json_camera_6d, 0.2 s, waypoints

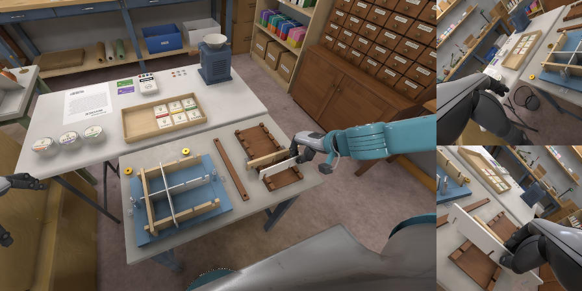R 249 41 592, 0 61 79, -41 -72 56, 0, tips 15 39 123, 23 53 125, 6 53 125. L -418 142 403, -1 62 79, 3 79 -62, 96, tips 15 12 123, 21 -106 124, 4 -106 125. Base. Camera 622, 0 -62 -79
{"right": {"position": [0.249, 0.041, 0.592], "rotation": [-0.911, 0.327, -0.252, -0.413, -0.717, 0.561], "gripper": 0.000, "thumb": [0.015, 0.039, 0.123], "index": [0.023, 0.053, 0.125], "middle": [0.006, 0.053, 0.125]}, "left": {"position": [-0.418, 0.142, 0.403], "rotation": [1.000, -0.016, 0.021, 0.026, 0.788, -0.616], "gripper": 0.096, "thumb": [0.015, 0.012, 0.123], "index": [0.021, -0.106, 0.124], "middle": [0.004, -0.106, 0.125]}, "base": [0.000, 0.000, 0.000]}

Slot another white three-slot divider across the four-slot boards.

{"right": {"position": [0.213, 0.031, 0.574], "rotation": [-0.840, 0.426, -0.336, -0.543, -0.657, 0.523], "gripper": 0.000, "thumb": [0.017, 0.054, 0.118], "index": [0.022, 0.045, 0.122], "middle": [0.006, 0.045, 0.122]}, "left": {"position": [-0.418, 0.142, 0.403], "rotation": [1.000, -0.016, 0.020, 0.025, 0.788, -0.616], "gripper": 0.096, "thumb": [0.015, 0.012, 0.123], "index": [0.021, -0.106, 0.124], "middle": [0.004, -0.106, 0.125]}, "base": [0.000, 0.000, 0.000]}
